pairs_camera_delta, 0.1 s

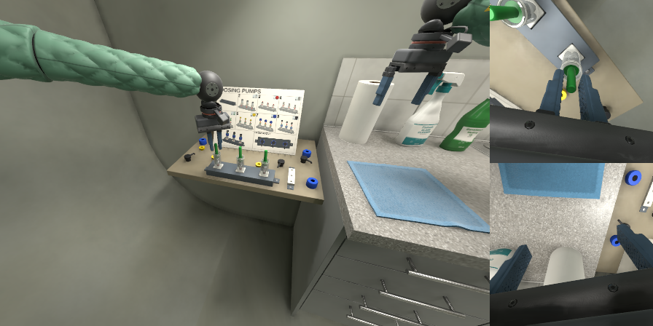R 440 -180 469, 0 81 58, -100 5 -6, 110. L -110 -62 619, 0 81 58, -94 20 -28, 21. Camera 428, 0 -81 -58

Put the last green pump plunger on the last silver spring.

R: rotation rx=+0.0 ry=-0.1 rz=+0.0 | L: position x=+0 y=-1 z=-1 rotation rx=+0.1 ry=+0.0 rz=+0.0
